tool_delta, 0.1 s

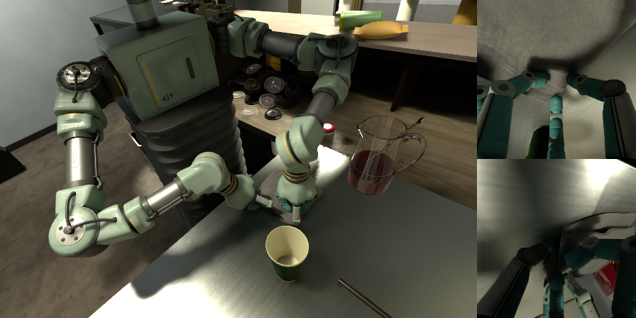R -28 594 439, 44 87 22, 78 -49 39, 10, tips 0 0 146, 17 10 109, -17 10 108. L 72 581 391, 0 100 0, 93 0 37, 30, tips 0 23 147, 19 -11 146, -20 -12 146. Camera 1519, -10 68 73, 99 15 0

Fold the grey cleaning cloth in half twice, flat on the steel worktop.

R500499499501500500507t500489506i500500500m500500500 L500500501500500500501t500501500i500499500m500500500
